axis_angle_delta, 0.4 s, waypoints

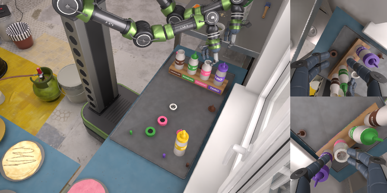R 591 207 197, -1 0 -100, -87 50 0, 38, tips 0 -28 145, 12 27 146, -12 27 146. L 630 346 247, -3 0 -100, 55 -83 -1, 38, tips 0 27 144, 12 -28 146, -12 -28 146. Base. Camera 885 -777 1137, -36 49 -79, 81 59 -1

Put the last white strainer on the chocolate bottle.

right position: 3.0 -15.2 2.9; rotation: 0.06 -0.02 1.00 4.2; gripper: 3.9; thumb: 0.0 0.0 0.0; index: 0.0 0.0 0.0; middle: 0.0 0.0 0.0
left position: -3.5 -16.6 -3.9; rotation: -0.01 -0.05 -1.00 13.7; gripper: 4.2; thumb: 0.0 0.3 0.1; index: 0.0 -0.1 0.1; middle: 0.0 -0.1 0.1
base: 0.0 0.0 0.0
